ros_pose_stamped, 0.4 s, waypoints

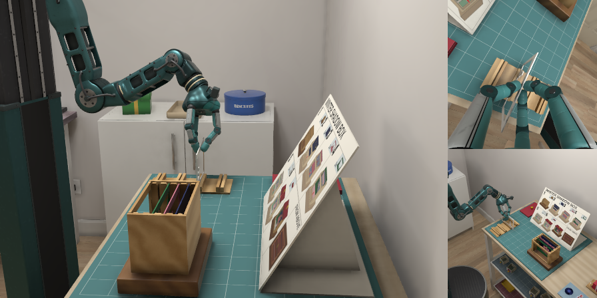R 493 -8 121, 17 -47 -87, -94 -34 0, 6, tips 0 -12 153, 9 5 153, -10 6 153. Camera 1097 -1142 503, -41 87 -29, 91 42 -1
pose: {position: {x: 0.4928, y: -0.0076, z: 0.1215}, orientation: {x: 0.789, y: -0.557, z: 0.212, w: 0.150}}
gripper: {position: 0.0059}
thumb: {thumb_x: 0.0000, thumb_y: -0.0119, thumb_z: 0.1529}
index: {index_x: 0.0089, index_y: 0.0051, index_z: 0.1530}
middle: {middle_x: -0.0101, middle_y: 0.0058, middle_z: 0.1529}

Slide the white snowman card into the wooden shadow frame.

pose: {position: {x: 0.4928, y: -0.0075, z: 0.1462}, orientation: {x: 0.789, y: -0.556, z: 0.212, w: 0.150}}
gripper: {position: 0.0316}
thumb: {thumb_x: 0.0000, thumb_y: 0.0226, thumb_z: 0.1285}
index: {index_x: -0.0274, index_y: -0.0162, index_z: 0.1175}
middle: {middle_x: 0.0283, middle_y: -0.0160, middle_z: 0.1162}
